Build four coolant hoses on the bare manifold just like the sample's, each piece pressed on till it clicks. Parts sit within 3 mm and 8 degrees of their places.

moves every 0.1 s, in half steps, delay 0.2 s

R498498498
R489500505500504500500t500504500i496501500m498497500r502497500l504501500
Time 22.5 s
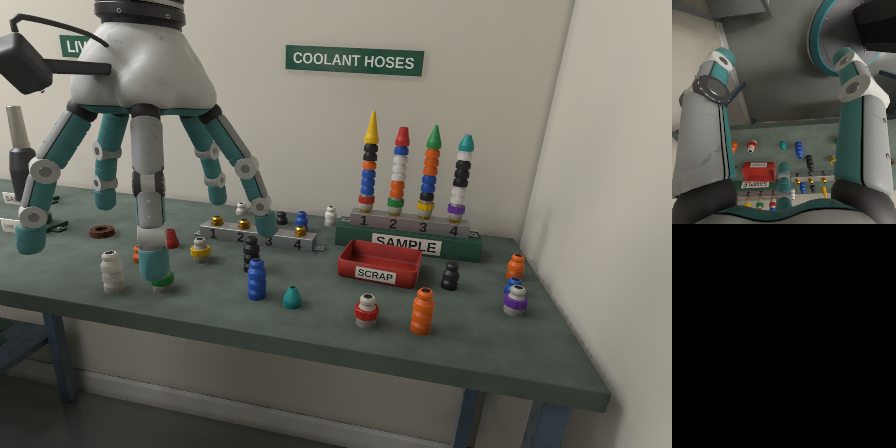C519 R464525332500600500466500594158t500410647i585472647m553573647r447573647l415472647e387396337

R471502513500508500500t500507500i493502500m496494500r504494500l507502500
R464502518500514498500t500510500i491503500m494492500r506492500l509503500
R468502518500522498500t500510500i490503500m494492500r506492500l510503500
R472502515500526500500t500509500i490503500m494492500r506491500l510503500
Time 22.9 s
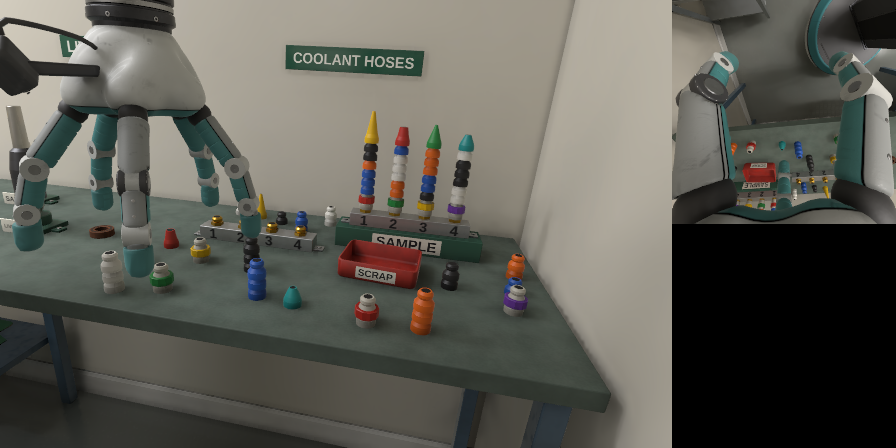C519 R459526334500600500472500596150t500417647i579474647m549567647r451567647l421474647e384394338

R473504513502528502500t500506500i490504500m494491500r506491500l510504500
R473502513502528500500t500505500i490504500m494491500r506491500l510504500
R473502513500528500500t500505500i490504500m494491500r507491500l510504500
R471502513500528500500t500507500i491503500m494492500r506493500l509503500
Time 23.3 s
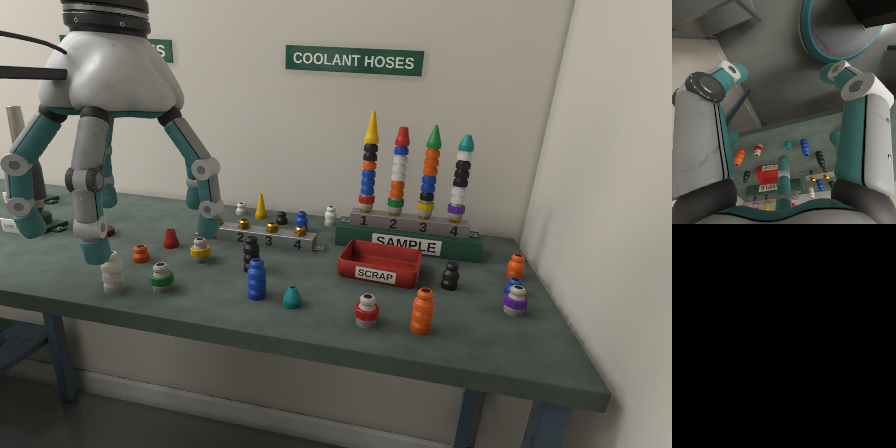C519 R454527338500600500492500600126t500427647i567479647m541557647r459556647l433479647e381393339

R473502513500528500500t500507500i496501500m497497500r503497500l504501500
R471502513500528500500t500508500i497501500m498497500r502498500l503501500
R473502513500528500500t500501500i493502499m495494499r504494499l507502499
R473502513500528500500t500516499i471509495m482476495r518475495l529509495
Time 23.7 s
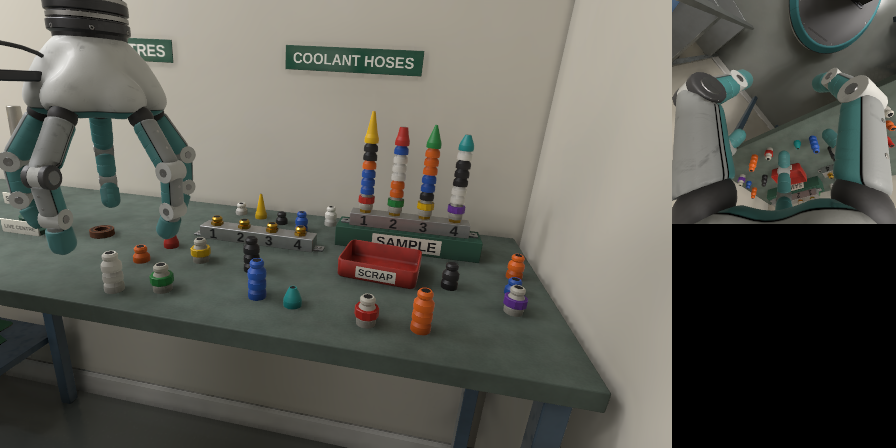C519 R448528341500600500514500599110t500435647i559481647m536550647r464550647l441481647e377392341

R473502513500528500500t500499500i500499500m500501500r499500500l500499500
R473502513502526500500t500501500i507498501m505506501r496506501l493498501
R471502513502526500500t500502500i509497502m506507502r494508502l491497502
R470504516500522500500t500502500i504499500m503503500r497504500l496499500
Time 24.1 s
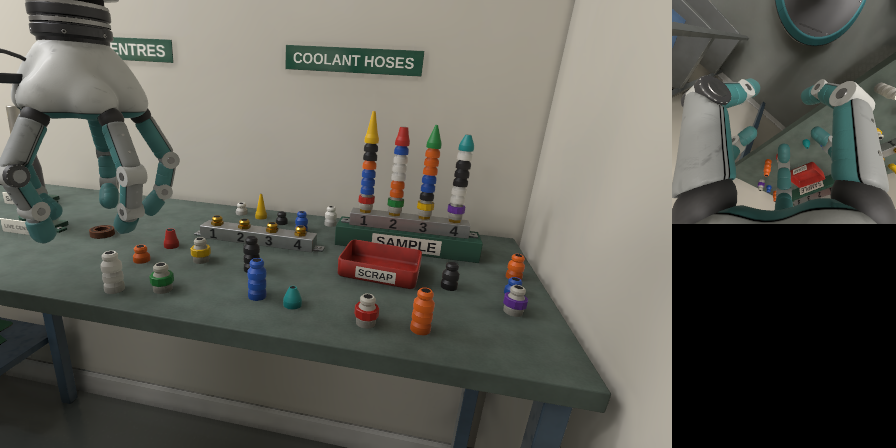C519 R442528344500600500535500594096t500440647i551483647m531544647r469543647l449483647e374391341

R466504518500514502500t500499500i503499500m502503500r498503500l497499500
R473502513
R488500503500502500500
hold
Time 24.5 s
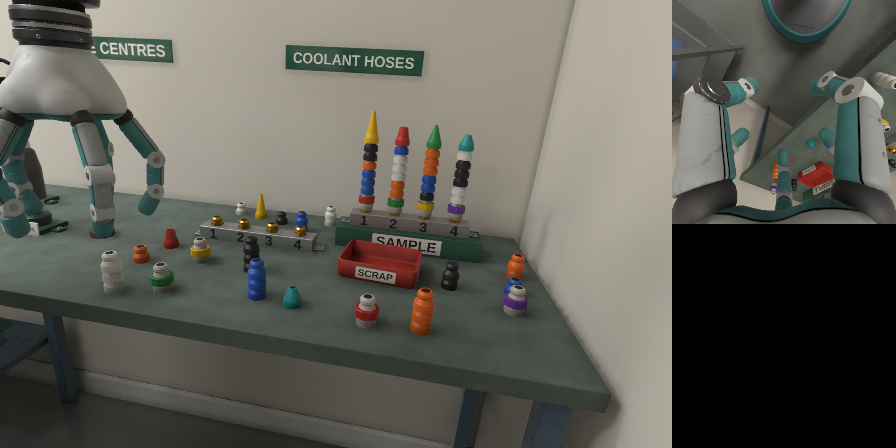C519 R436529348500600500545500589103t500440647i556482647m535548647r465548647l444482647e370390342

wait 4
R498498498
hold
hold
R498500500
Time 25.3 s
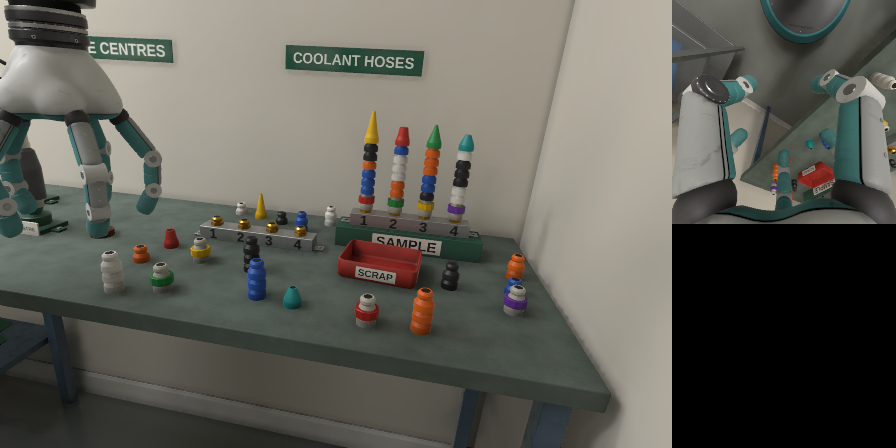C519 R436529348500600500546500589105t500440647i557481647m536549647r465549647l443481647e370390342

R494506517500498500500t500503500i497501500m498497500r502497500l503501500
R492516537502494500500t500507500i494502500m496495500r504495500l506502500
R490522555502488500500t500510500i490503500m494492500r506492500l510503500
R488526568500482500500t500511500i489504500m493491500r507491500l511504500
R486528574500480500500t500511500i489504500m493490500r507490500l511504500
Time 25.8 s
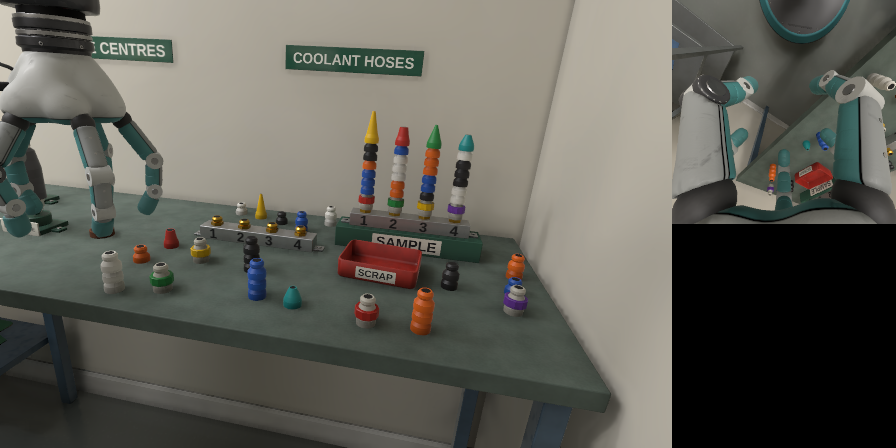C519 R435532354500600500543500590097t500444647i553483647m533546647r467546647l447483647e372390344

R486530574500478500500t500511500i489504500m493490500r507490500l511504500
R486530574502476500500t500511499i488504499m493490499r507490499l512504499
R486530574502476500500t500503499i497501499m498498499r502498499l503501499
R486530574502478500500t500512496i484505494m490486494r510486494l516505494
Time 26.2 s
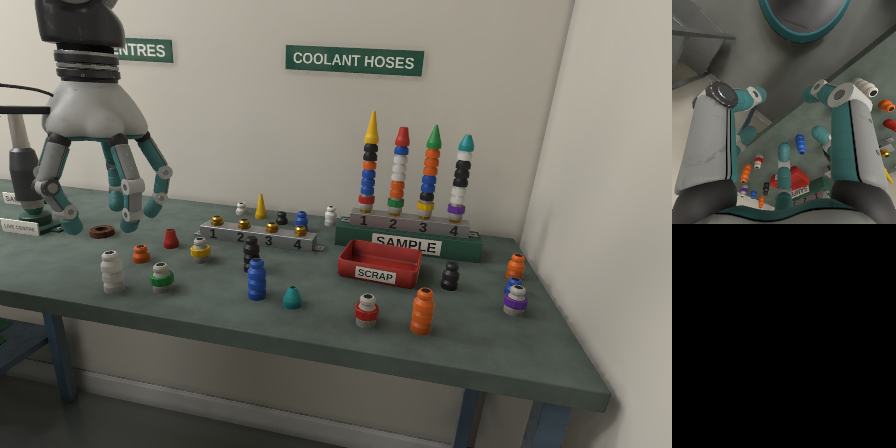C519 R432538370500600499528501596070t500458647i541487647m525535647r475535647l459487647e378393352

R486530574502478500500t500501500i499500500m499499500r501499500l501500500
R486530574502476500500t500503501i497501501m499498501r501498501l503501501
R486528574502476500500t500505499i492502498m496494498r504494498l508502498
R486528574502476500500t500522490i471509485m482475485r518475485l529509485
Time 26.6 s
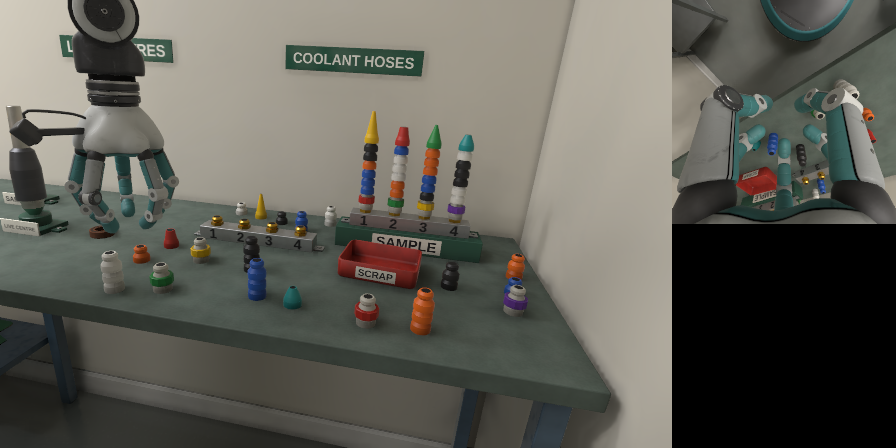C519 R430545387500600500511500599051t500465645i531490645m519527645r481527645l469490645e383397362

R486530572502478500500t500500501i501500501m500500501r500500501l499500501
R486534570502482500500
R487540562502486500500
R492556539i508497503m505507503r495507503l492497503
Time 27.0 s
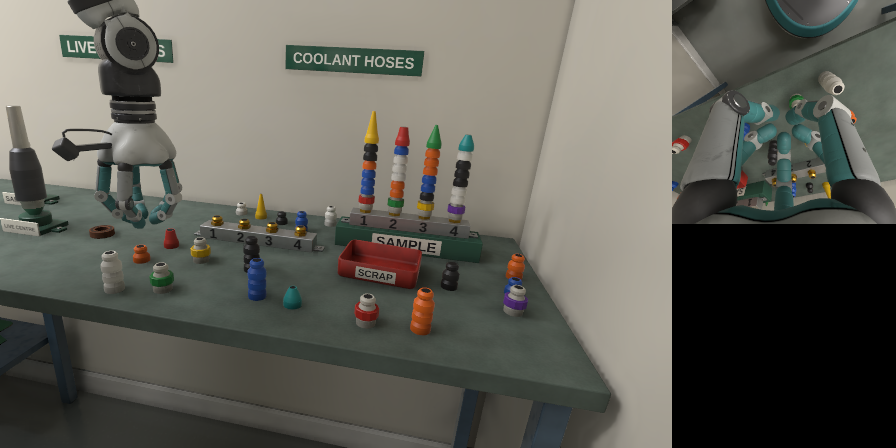C519 R427552404500600500493500600029t500474643i519494641m512517641r488517641l481494641e387403373

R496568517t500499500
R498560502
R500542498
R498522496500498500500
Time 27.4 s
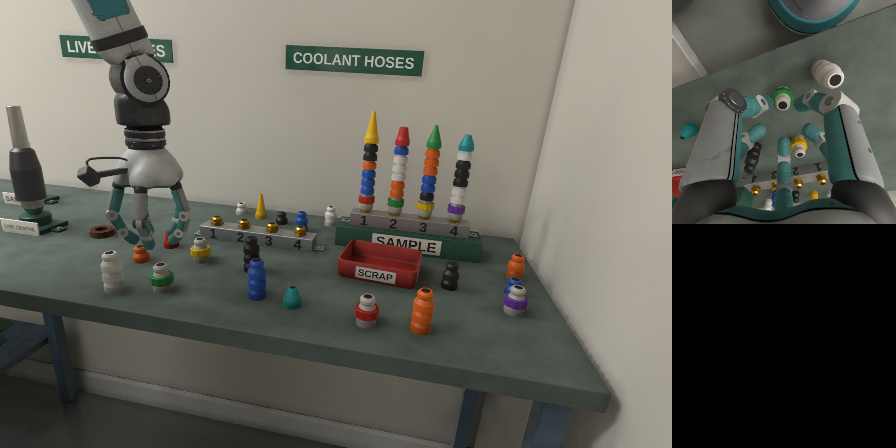C519 R426565412500600500489500599051t500466647i532490647m520527647r480527647l468490647e394412382

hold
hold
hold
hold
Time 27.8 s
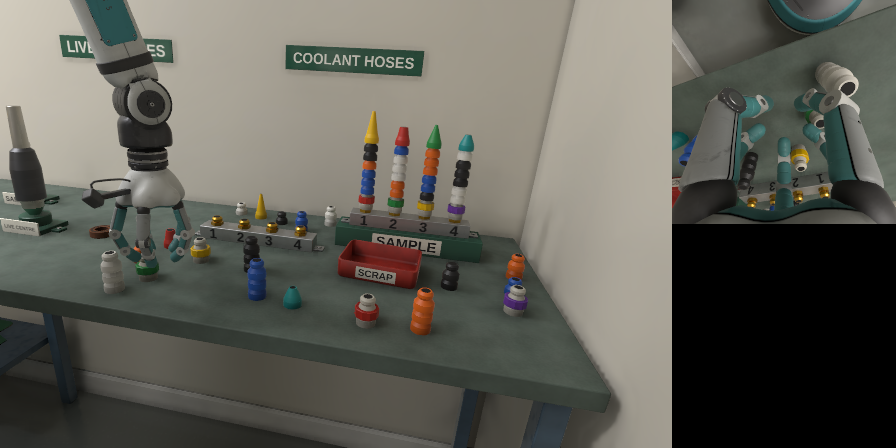C519 R426570412500600500488500599051t500466647i532490647m520527647r480527647l468490647e395414384

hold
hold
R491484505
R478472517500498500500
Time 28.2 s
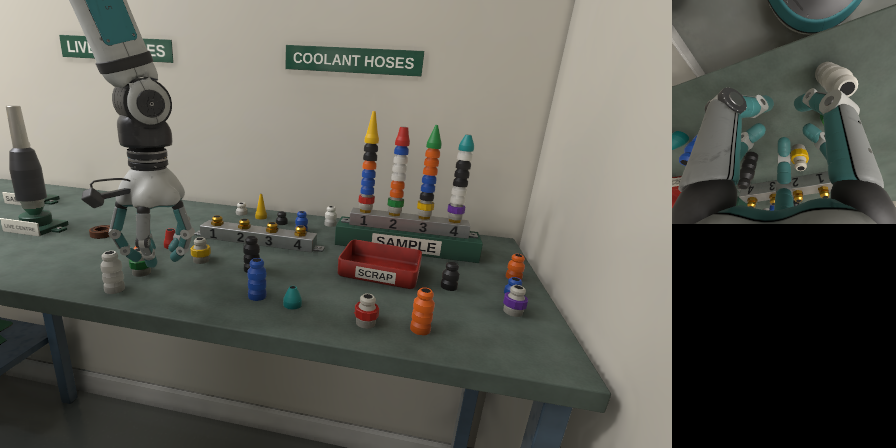C519 R426570412500600500488500599051t500466647i532490647m520527647r480527647l468490647e395414384

R463472528500492500500
R454482538500486500500
R451500542500484500500
R452514540502484500500
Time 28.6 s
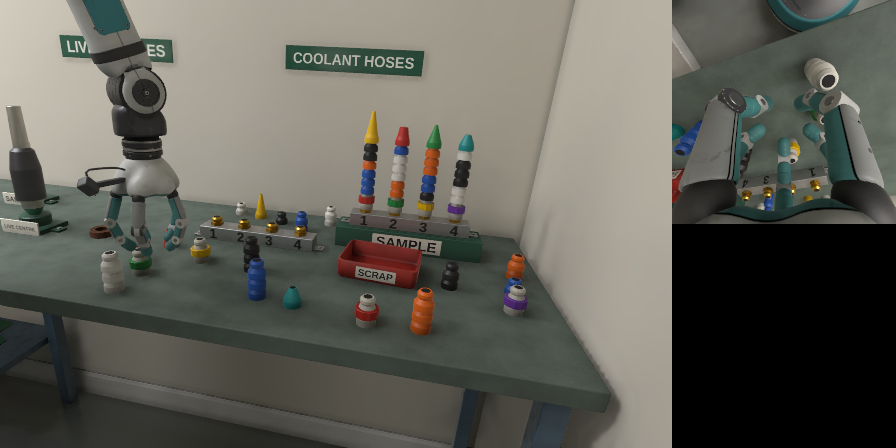C519 R420565417500600500484500599052t500466647i532490647m520527647r480527647l468490647e389411385

R463522530502490502500
R476520519500496502500
R487512508
hold
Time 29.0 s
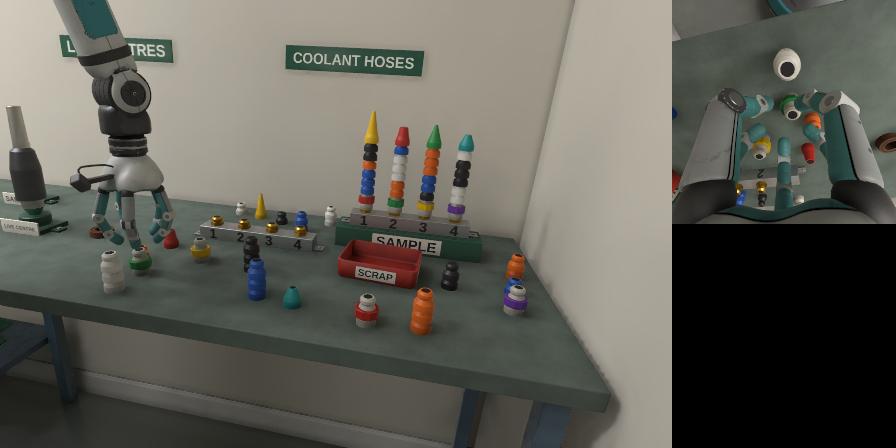C519 R411569425500600500475500597052t500466647i532490647m520527647r480527647l468490647e386414391

hold
hold
hold
R498514502t500502500i498501500m499498500r501498500l502501500
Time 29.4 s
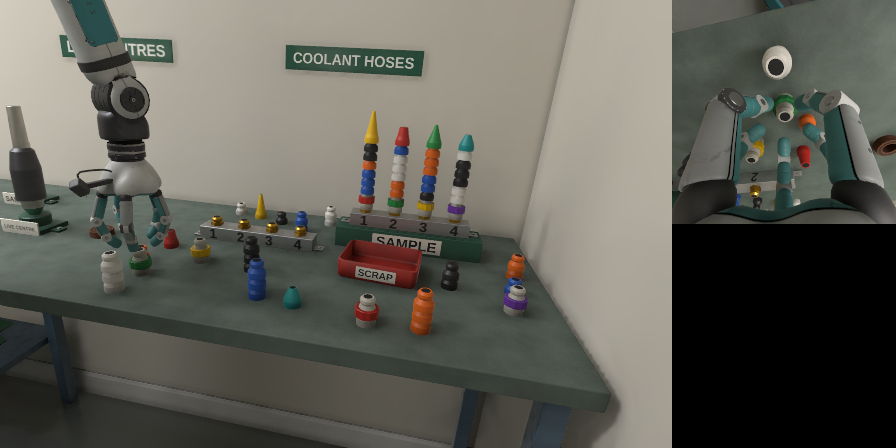C519 R410570426500600500475500597052t500466647i532490647m520527647r480527647l468490647e386414392

R496528504t500505500i495502500m497496500r503496500l505502500
R496536500t500505500
R498532498t500505500i495502500m497496500r503496500l505502500
R500518496t500505500i495502500m497496500r503496500l505502500
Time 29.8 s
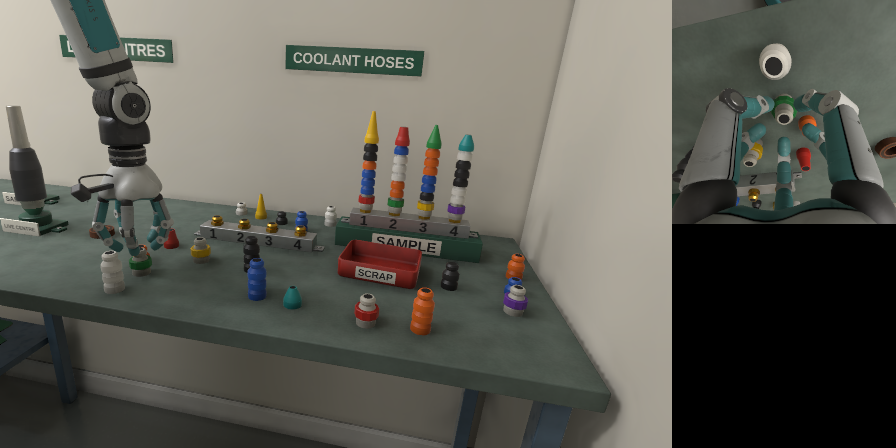C519 R410574427500600500474500597046t500469647i529491647m518525647r482525647l471491647e388418395

R500504496t500505500i495502500m497496500r503496500l505502500
Rt500505500i495502500m497496500r503495500l505502500
R498498498t500505500i495501500m497496500r503495500l505501500
Rt500505500i495501500m497496500r503495500l505501500
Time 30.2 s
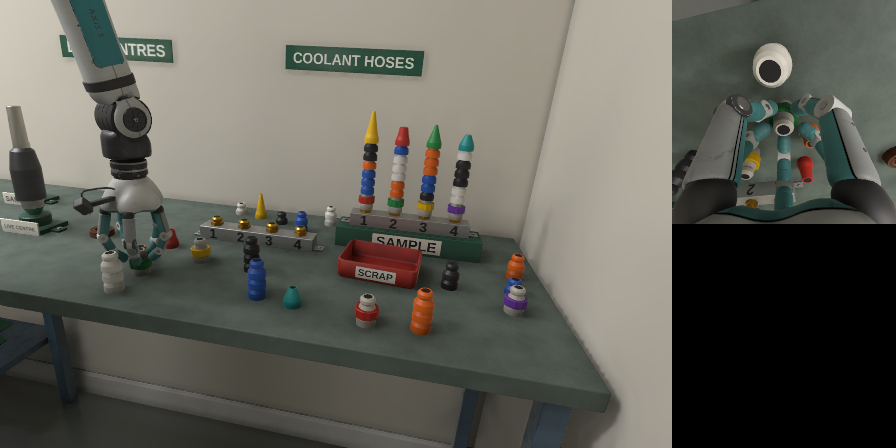C519 R410578426500600500475500597035t500475647i524493647m515521647r485521647l476493647e389420396

Rt500505500i494501500m497495500r504495500l506501500
Rt500505500i494502500m497495500r504495500l506502500
Rt500501500i499501499m498497500r501499499l501501499
Rt500514491i478507486m487483487r513482486l521507486
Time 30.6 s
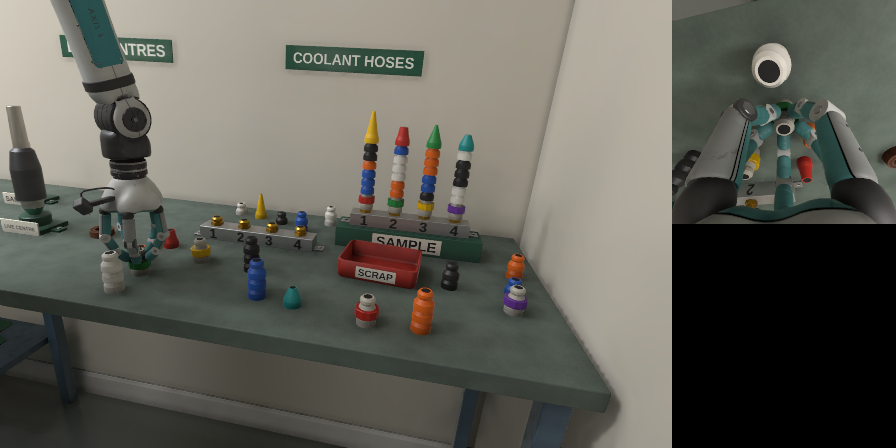C519 R410578427500600500475500597024t500481647i520493648m512516647r488516648l481493648e389420396

Rt500528480i462513468m477469469r523468468l538513468
Rt500536470i452516450m471461450r529460450l548516450
Ri457514456m474464456r527463454
Ri458513459m475464459
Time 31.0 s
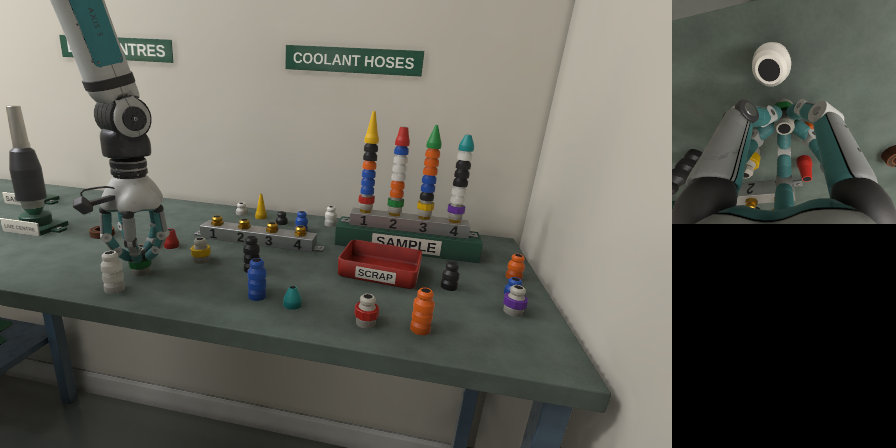C519 R410578427500600500475500597018t500483646i516495645m509513645r490513645l480494648e389420396

Rm475464458r527464456l544513456
R500494498t500534472i458512458l543512456
R502478500
R507460505
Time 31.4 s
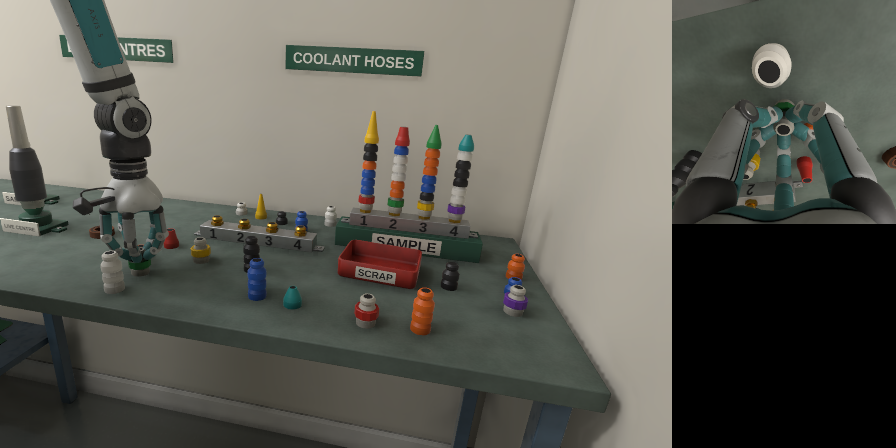C519 R410578426500600500474500597017t500483645i516496645m509514645r490513645l484496646e389420396

R519452522
R533454542500498500500
R547458559500496500500
R554460566500496500500
